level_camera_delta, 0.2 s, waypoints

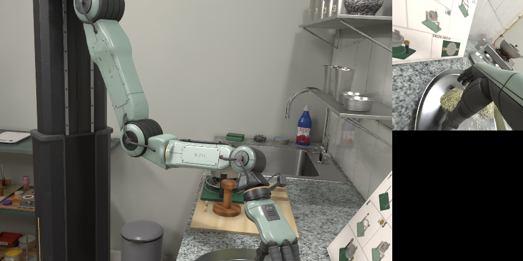R 206 514 857, 0 100 0, 40 0 -92, 110, tips 19 -9 149, 27 120 150, 5 118 150, -16 120 145. Base. Camera 1466, 1 22 98, 100 -5 0

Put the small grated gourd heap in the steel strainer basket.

R500515501500500500495t500505501i500493501m500497500r500498500 B500500500
